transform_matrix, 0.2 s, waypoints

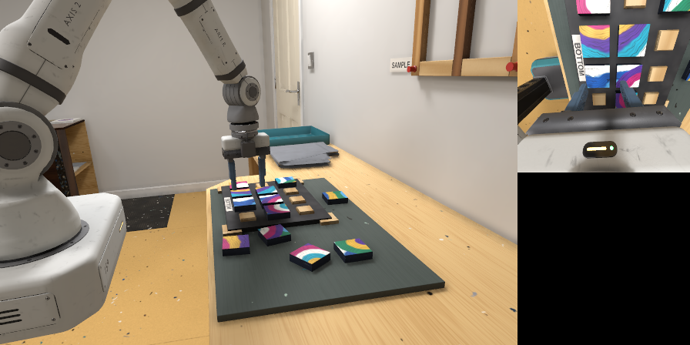R 458 237 889, 0 1 -100, 100 -1 0, 60. Base. Camera 311 -566 1156, 21 94 -28, 97 -23 -6
matrix: 0.014 1.000 0.003 0.458 1.000 -0.014 0.006 0.237 0.006 0.003 -1.000 0.889; gripper: 0.060
base: 0.000 0.000 0.000

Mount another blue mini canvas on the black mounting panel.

matrix: -0.038 0.999 0.004 0.465 0.999 0.038 -0.003 0.175 -0.003 0.004 -1.000 0.889
